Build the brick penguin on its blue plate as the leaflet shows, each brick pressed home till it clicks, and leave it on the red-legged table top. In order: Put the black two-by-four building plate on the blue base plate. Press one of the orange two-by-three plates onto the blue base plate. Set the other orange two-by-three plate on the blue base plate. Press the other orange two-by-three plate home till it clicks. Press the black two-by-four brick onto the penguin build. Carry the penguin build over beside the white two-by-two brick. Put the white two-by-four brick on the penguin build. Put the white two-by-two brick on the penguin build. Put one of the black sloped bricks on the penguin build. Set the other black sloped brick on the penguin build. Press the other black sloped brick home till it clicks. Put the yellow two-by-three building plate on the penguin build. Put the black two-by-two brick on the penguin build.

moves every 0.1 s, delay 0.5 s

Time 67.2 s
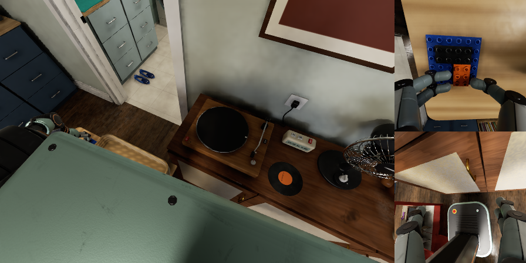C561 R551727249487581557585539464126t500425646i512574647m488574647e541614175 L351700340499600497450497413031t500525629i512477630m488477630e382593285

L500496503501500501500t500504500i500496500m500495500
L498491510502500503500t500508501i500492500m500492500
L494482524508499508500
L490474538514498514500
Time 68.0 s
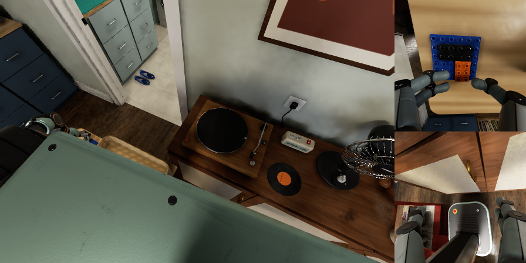C561 R551727250487581557585539464126t500425646i512574647m488574647e541614175 L350698343496600499450497413042t500530630i512471630m488472631e380591285

L488459553518491506500
L487454551513489499500
L488448543507487491500
L491443537503486488500
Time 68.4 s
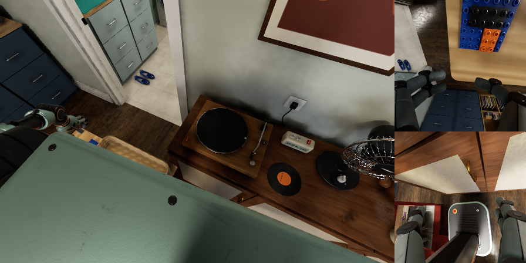C561 R551727250487581557585539464126t500425646i512574647m488574647e541614175 L345684363471592527454511412048t500533630i512469630m488469630e376583286

L495449527501489489500
L497460518501493493500
L498474510
L499487504
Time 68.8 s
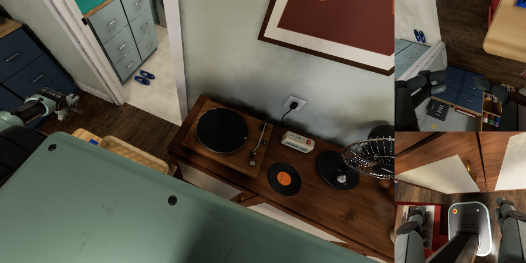C561 R551727249487581557585539464126t500425646i512574647m488574647e541614175 L339667385462583542465529411048t500533630i512468630m488469630e377581293

L500496501
hold
L501499499
hold
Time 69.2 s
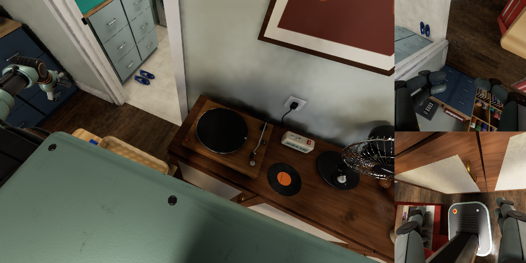C561 R551727249487581557585539464126t500425646i512574647m488574647e541614175 L337648396468587539482535408048t500533630i512468630m488469630e378576300

B499500501
B494499508
B484497522
B471495539
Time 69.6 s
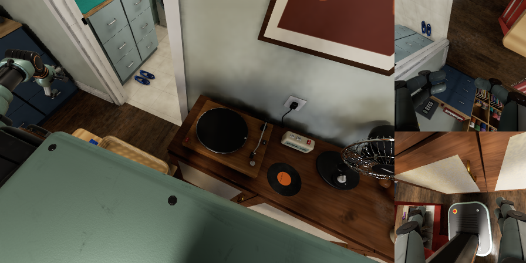C561 R551727249487581557585539464126t500425646i512574647m488574647e541614175 L337646397468587539482535408048t500533630i512468630m488469630e379576301

B461493552
B452491564
B447490570
B445490573
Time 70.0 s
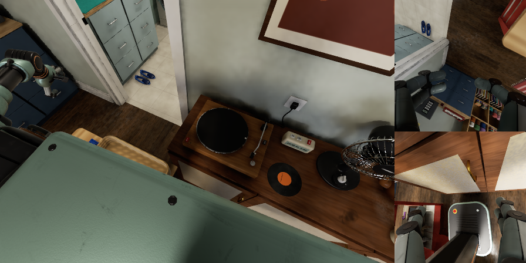C561 R551727249487581557585539464126t500425646i512574647m488574647e541614173 L337646396468587538482534408048t500533630i512468630m488469630e377576296

B448490570
B452490565
B458491558
B469494543
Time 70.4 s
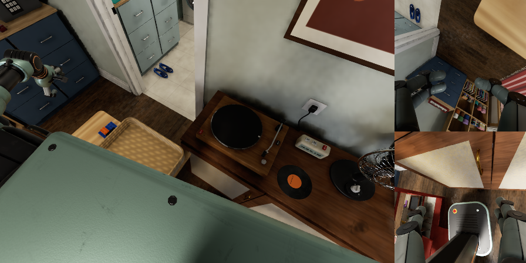C561 R551727248487581557585538464126t500425646i512574647m488574647e542614172 L337646396468587538482534408048t500533630i512468630m488469630e375575293

B479497529
B491499513
hold
hold
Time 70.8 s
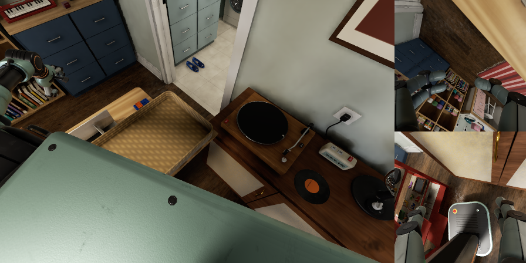C561 R552727250487581557585539464126t500425646i512574647m488574647e542614175 L337646397469587539482535408048t500533630i512468630m488469630e377576297

hold
hold
hold
hold
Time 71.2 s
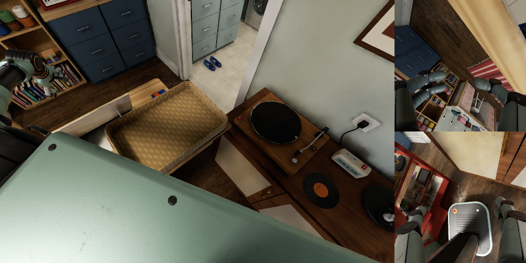C561 R551727251487581557585539465126t500425646i512574647m488574647e542615178 L337646398469586539482535408048t500533630i512468630m488469630e380576303

hold
hold
hold
L498500497
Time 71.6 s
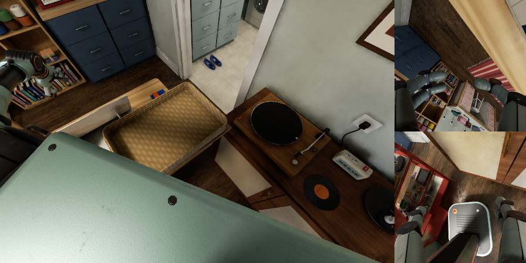C561 R551727249487581557585539464126t500425646i512574647m488574647e541614174 L337646397468587538482534408048t500533630i512468630m488469630e378576300

L492501491499500501500
L479505479498499503500
L467511469497497505500
L459515461497497506500
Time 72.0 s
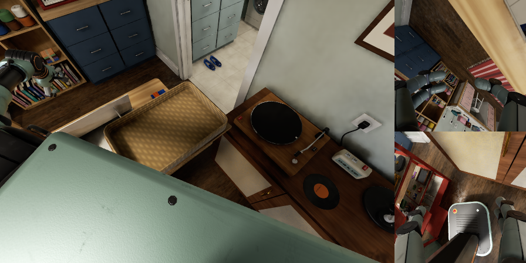C561 R551727249487581557585539464126t500425646i512574647m488574647e541614175 L337646397468587539482535408048t500533630i512468630m488469630e379576301

L455516456497496507500
L456515454497496508500
L458515452497497509500
L460515450496497509500
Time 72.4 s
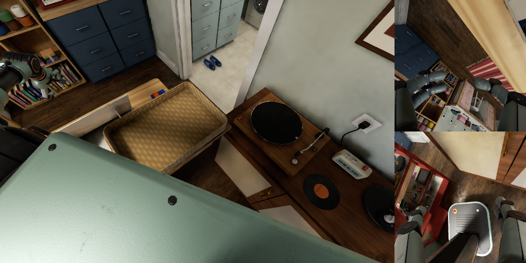C561 R551727249487581557585539464126t500425646i512574647m488574647e541614175 L331648392465586537482532407048t500533630i512468630m488469630e376574298

L461516447496497509500
L466516446497498508500
L469517442496499508500
L475518440495500507500
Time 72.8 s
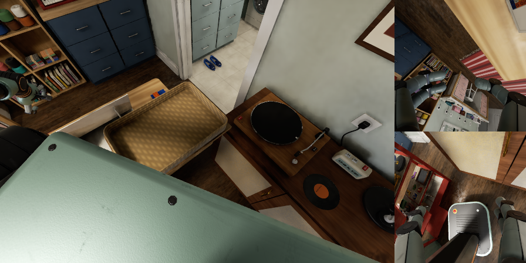C561 R551727249487581557585539464126t500425646i512574647m488574647e541614175 L312655374455584531484527405048t500533630i512468630m488469630e374570293

L483520439495501505500
L492524438494501503500
L502526439493501501500
L513529442492501498500
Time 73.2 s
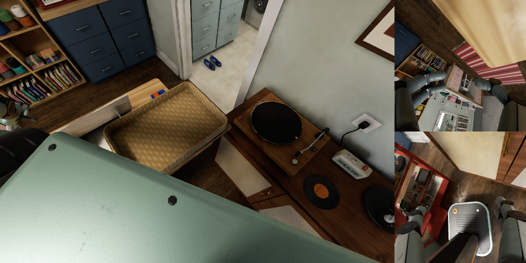C561 R551727249487581557585539464126t500425646i512574647m488574647e541614175 L295663352444579525484520403048t500533630i512468630m488469630e372572287

L523531445491500497500
L532531451490498496500
L540530455489496496500
L548526463488495498500
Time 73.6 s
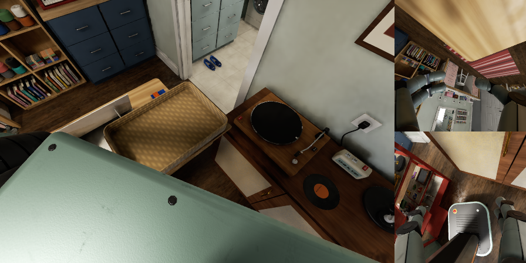C561 R551727250487581557585539464126t500425646i512574647m488574647e541614175 L288672327439577520482511402048t500533630i512468630m488469630e370574277

L555523469488494499500
L560516478489494500500
L564511484490495500500
L567506490492495499500
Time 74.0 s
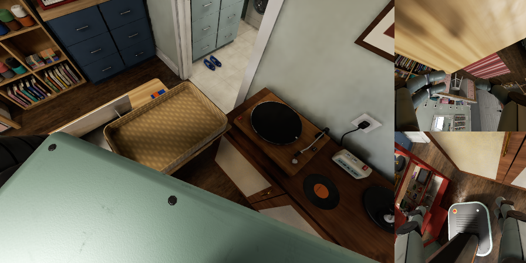C561 R551727250487581557585539464126t500425646i512574647m488574647e541614176 L298686304443581509483499401048t500533630i512468630m488469630e370575269

L567502495494496497500
L568500501497497494500
L568498505499499492500
L568498510501500489500
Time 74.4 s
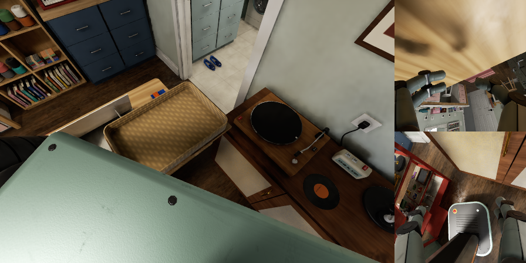C561 R551727250487581557585539464126t500425646i512574647m488574647e541614175 L321695291443582491491483402048t500533630i512468630m488469630e370576264

L568499515504501486500
L565500519506501483500
L563500520507501480500
L562499521508500478500
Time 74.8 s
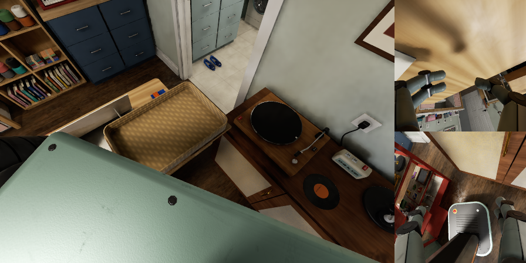C561 R551727250487581557585539464126t500425646i512574647m488574647e541614175 L348696289448584484494477403048t500533630i512468630m488469630e370577263

L558499521508499478500
L548500520507498480500
L535502517505497485500
L520504510503498492500
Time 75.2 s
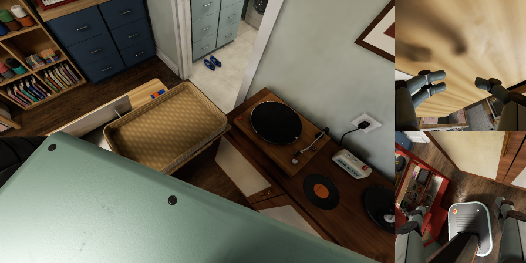C561 R551727250487581557585539464126t500425646i512574647m488574647e541614175 L376696295467594490488485402048t500533630i512468630m488469630e370576265

L508505504501499497500
hold
hold
hold
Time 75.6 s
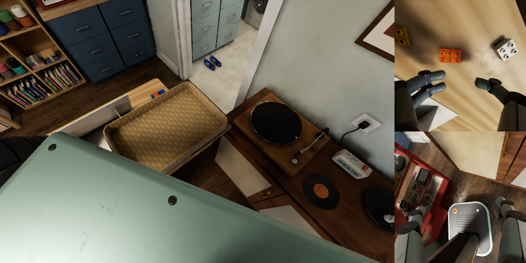C561 R551727250487581557585539464126t500425646i512574647m488574647e541614175 L399696304495600499488498401048t500533630i512468630m488469630e370577266

L501502501
L501505501500501500500
L501511501500502500500
L501516502500503500500
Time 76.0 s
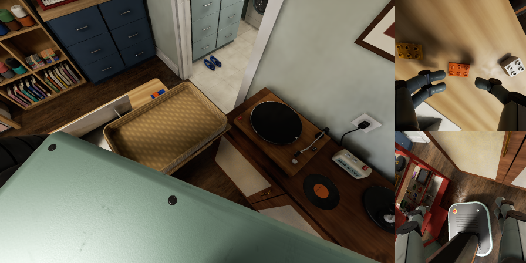C561 R551727250487581557585539464126t500425646i512574647m488574647e541614176 L402698306500600500489500401048t500533630i512468630m488469630e371580264

L502516501
L502513500
L501508500
L501504500
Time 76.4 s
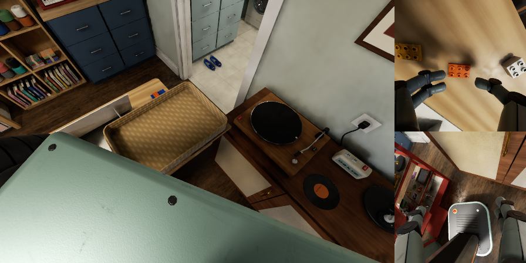C561 R551727250487581557585539464126t500425646i512574647m488574647e541614175 L402701306500600500488500401048t500533630i512468630m488469630e373584261

hold
hold
hold
Lt500492499i500508500m500508500
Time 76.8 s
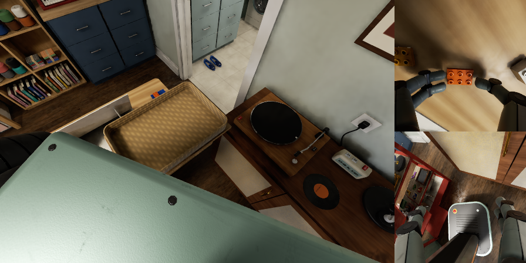C561 R551727250487581557585539464126t500425646i512574647m488574647e541614176 L403707306500600500486500401048t500533630i512468630m488469630e378592256

Lt500489499i500512500m500512500
Lt500489500i500512500m500512500
Lt500493500i500508500m500509500
Lt500499498i500501498m500501498
L501501500t500496496i500502497m500503497
Lt500494495i500504497m500504496
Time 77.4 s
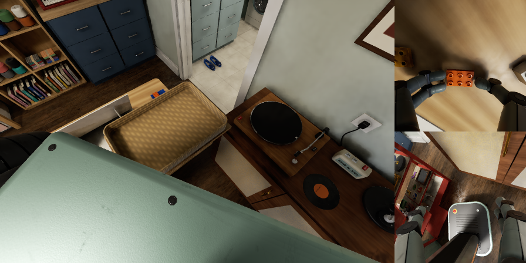C561 R551727250487581557585539464126t500425646i512574647m488574647e541614175 L403707306500600500486500401040t500529630i512472630m488472631e378592256

Lt500494497m500504498
Lt500493497i500506499m500506498
hold
hold
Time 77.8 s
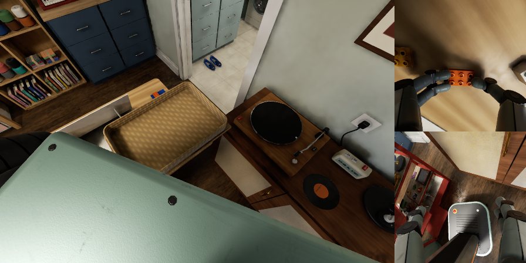C561 R551727250487581557585539464126t500425646i512574647m488574647e541614176 L402707306500600500486500401034t500527630i512476631m488476631e378592256

hold
hold
hold
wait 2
L500495500
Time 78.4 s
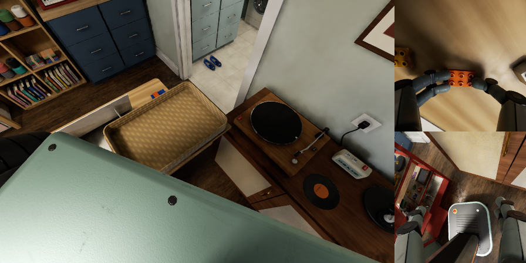C561 R551727250487581557585539464126t500425646i512574647m488574647e541614175 L403707306500600500486500401034t500527629i512476630m488476630e378592256

L498489499500500501500
L487483493499499508500
L472480485498497516500
L457483480498494521500
L447490479499491523500
L440495478500490523500
L439498479501490520500
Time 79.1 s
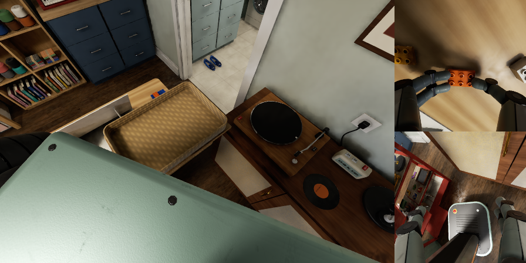C561 R551727250487581557585539464126t500425646i512574647m488574647e541614175 L400703305496600500487499401034t500527629i512476631m488476631e375587258

L437499481501490517500
L436500485502490514500
L436500492504491510500
L435500498505492508500
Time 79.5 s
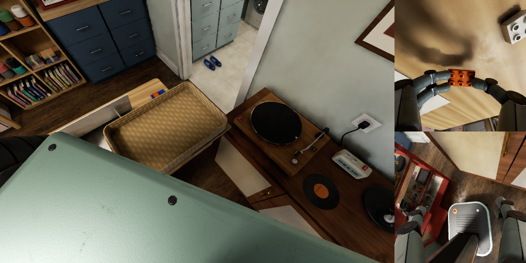C561 R551727250487581557585539464126t500425646i512574647m488574647e541614175 L378698297466594496499496400034t500527629i512476631m488476631e372580259

L435497503506492505500
L436494507507492503500
L438488510509493501500
L438484513512493500500
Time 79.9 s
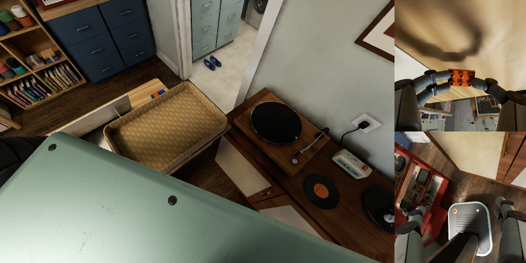C561 R551727250487581557585539464126t500425646i512574647m488574647e541614176 L351698291449585493514501401034t500527629i512476631m488476631e371578260

L442478515513492501500
L444473520514492502500
L449467526513492504500
L456464532511491505500
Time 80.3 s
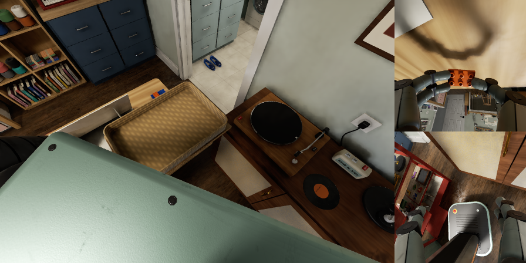C561 R551727250487581557585539464126t500425646i512574647m488574647e541614175 L323696294445584496525511404034t500527629i512476631m488476630e370576264

R501500500 L468462542508491506500
L483464550503491505500
L504468553497492503500
L522470555491494501500
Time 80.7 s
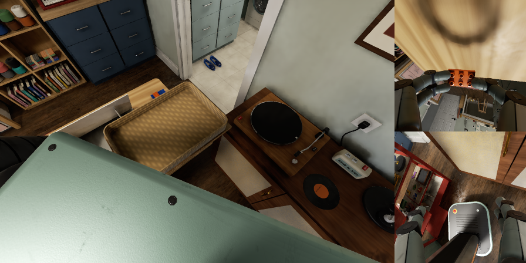C561 R551727250487581557585539464126t500425646i512574647m488574647e541614176 L299686302444583505536530411034t500527629i512476631m488476630e370574270

L537473549487496500500
L545474543486498500500
L549474537486500500500
L552472533487501500500
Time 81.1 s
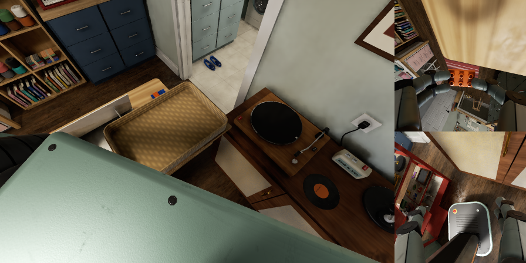C561 R551727250487581557585539464126t500425646i512574647m488574647e541614175 L291672322438579502545537418034t500527629i512476631m488476630e370571281

L553472527489502502500
L553472524490503503500
L544476518492503503500
L535481514495502503500
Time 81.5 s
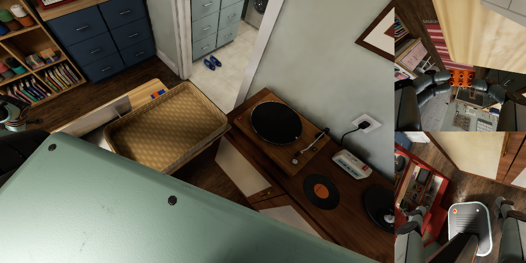C561 R551727249487581557585539464126t500425646i512574647m488574647e541614175 L309661340439577485547520414034t500527629i512476631m488476630e372569291

L520489506498501502500
L511495502499501501500
L504498500
hold
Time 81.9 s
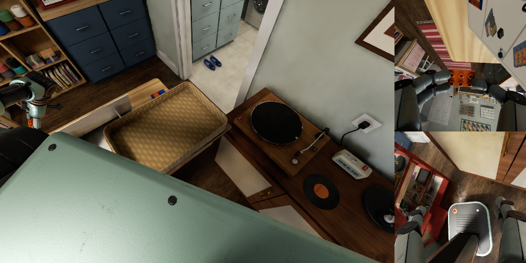C561 R551727249487581557585539464126t500425646i512574647m488574647e541614175 L329650351435573477543510410034t500527629i512476631m488476630e374570294

hold
hold
hold
hold
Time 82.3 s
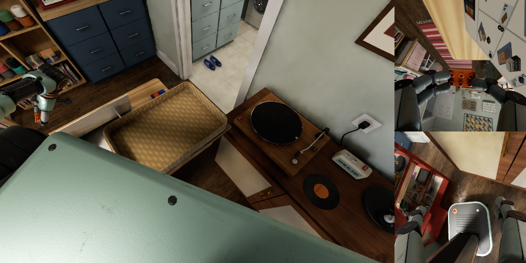C561 R551727249487581557585539464126t500425646i512574647m488574647e541614175 L335647353433571476541508409034t500527629i512476631m488476630e375573295

L501498498
hold
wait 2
B503500496
B513501486
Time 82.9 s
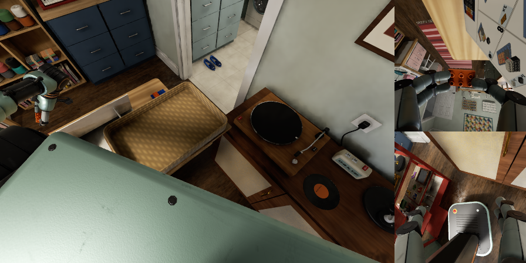C561 R551727249487581557585539464126t500425646i512574647m488574647e541614175 L335647353433571476542508409034t500527629i512476631m488476630e374573295

B527501470
L503500504 B541500455
Li500506497m500505499 B552500442
B559500435
B563499429
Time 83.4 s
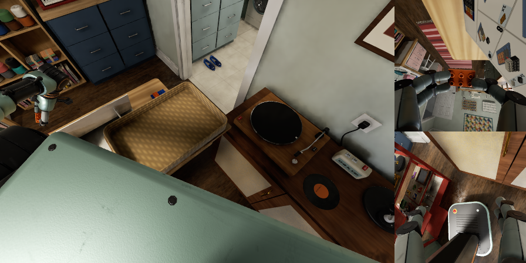C561 R551727250487581557585539464126t500425646i512574647m488574647e541614177 L335647353434571476542509409034t500527629i512476631m488476630e376572298

B564499427
B559499433
B553499439
B544500450
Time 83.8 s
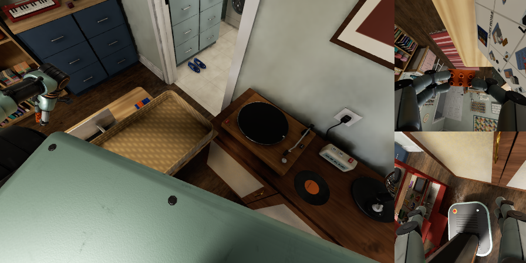C561 R552727250487581557585539464126t500425646i512574647m488574647e542615178 L336647354434571476541509409034t500527629i512476631m488476631e378573302

B532500463
B517500480
hold
hold
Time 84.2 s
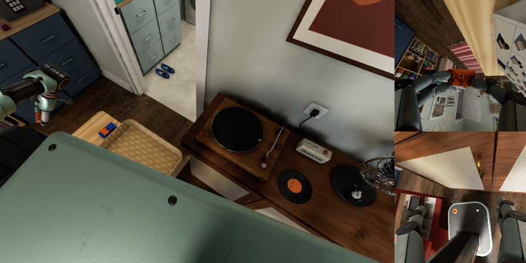C561 R551727249487581557585539464126t500425646i512574647m488574647e541614175 L335647352433570476542508409034t500527629i512476631m488476631e377572298

hold
hold
hold
hold
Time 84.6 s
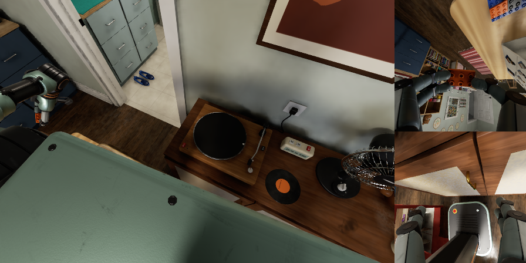C562 R550727248487581557585539464126t500425646i512574647m488574647e540614172 L335647352433570475542508409034t500527629i512476631m488476631e373572292

hold
hold
hold
R500500498
